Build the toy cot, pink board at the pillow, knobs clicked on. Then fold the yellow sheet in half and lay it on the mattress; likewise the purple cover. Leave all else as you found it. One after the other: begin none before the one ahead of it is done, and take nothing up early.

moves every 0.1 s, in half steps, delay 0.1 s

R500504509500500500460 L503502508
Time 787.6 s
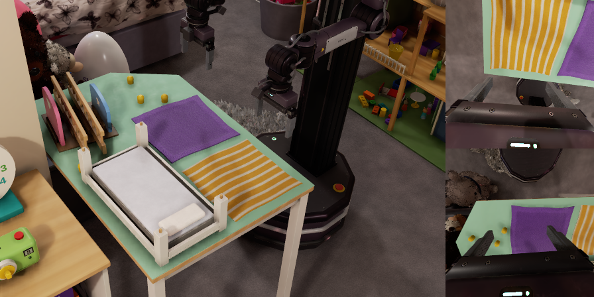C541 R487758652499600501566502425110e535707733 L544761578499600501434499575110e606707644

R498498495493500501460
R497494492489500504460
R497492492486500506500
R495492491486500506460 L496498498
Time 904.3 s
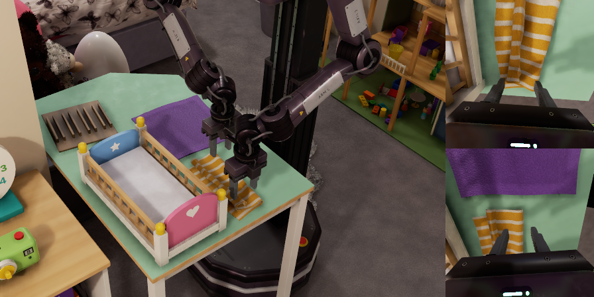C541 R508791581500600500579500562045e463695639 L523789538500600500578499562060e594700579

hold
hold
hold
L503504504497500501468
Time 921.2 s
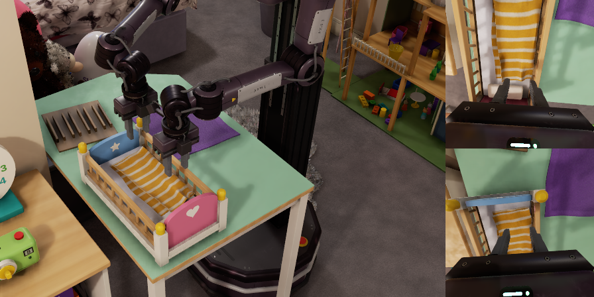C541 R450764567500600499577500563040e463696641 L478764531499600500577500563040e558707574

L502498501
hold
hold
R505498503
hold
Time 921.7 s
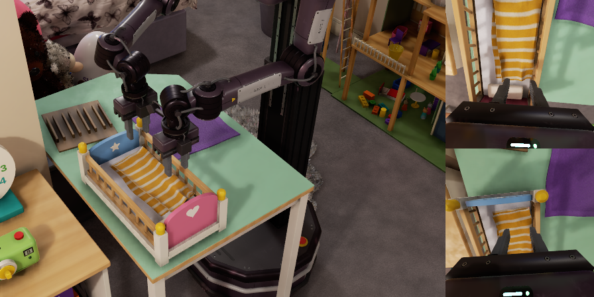C541 R450764567500600500577500563040e463696641 L478764531500600500577500563040e558707574

hold
hold
Re506502496
Re526510497
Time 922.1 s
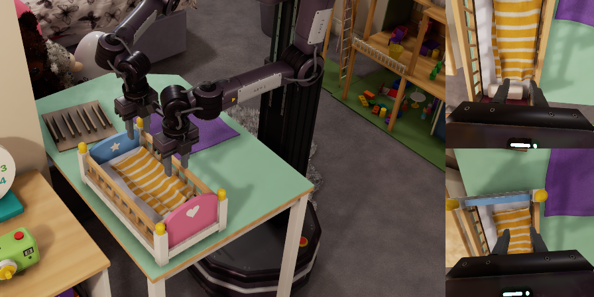C541 R450764567500600500577500564040e463696641 L478764531500600500577500563040e558707574

Re538514499
Re540514500
R502496501e537514502
Re533512505
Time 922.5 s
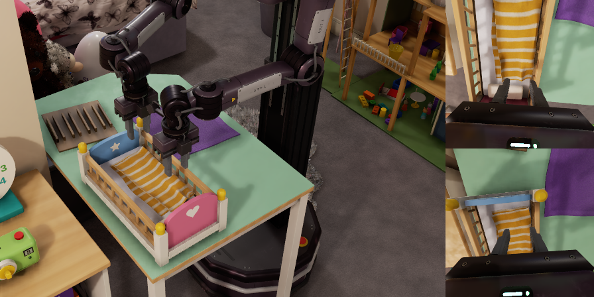C541 R451764567500600500577500563040e471700642 L478764531500600500577500563040e558707574

R502498505500500500505e529510510 L502500505498500499505
R509496522e531512518 L508504520
R518492540e544518528 L517508537500500500500
R529492563e565522545 L526514560
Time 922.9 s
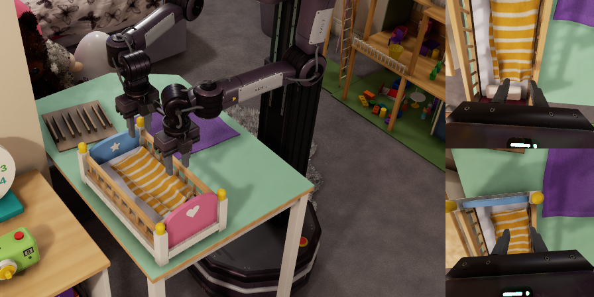C541 R452763569501600500577500563040e479702644 L479765534500600500577500563040e559707574

R537492583499502502500e575520559 L534518577500502500500
R542500592e569514572 L539520588
R541510594e557506579 L540522591
R539518593e538500586 L538524590500502500500
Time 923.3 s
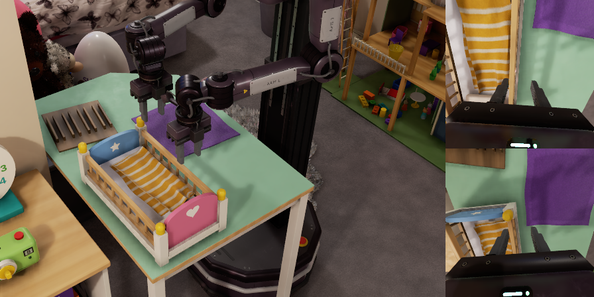C541 R460763587500600499578501563045e495707657 L487769551500600500578500563045e570707579

R538526590500502500500 L536524589
R538532590 L538524590
R540534591501502498500 L540524591
R541534589 L540522591502502501500
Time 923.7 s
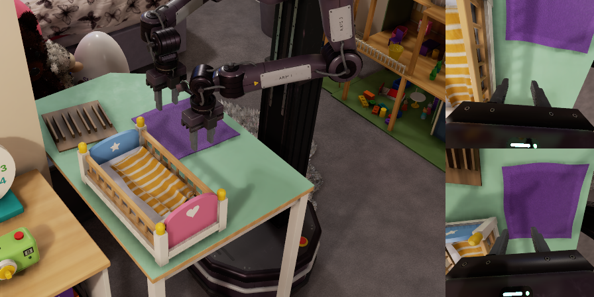C541 R468769608500600499578501562045e498705680 L495775571500600499578500562045e583705577

R541534589 L540522591
R540536591500502500500 L540524591500502500500e515492474
R540536591 L541524589
R540536591 L540522591
